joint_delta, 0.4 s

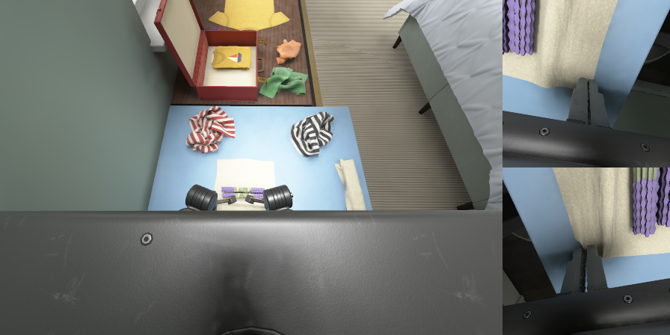R joints -6 7 -51 99 36 -90 105, 272 -77 813, 0 0 -100, 100 0 0, 5. L joints -14 9 -32 105 10 -89 112, 272 146 813, 1 0 -100, -100 1 -1, 1. Torso joints 945. Base. Head 0 66. Camera 108 0 1618, 41 0 -91, 0 -100 0

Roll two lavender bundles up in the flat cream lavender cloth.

R499499503497499503499499 L500504497512502491502519 B500500500
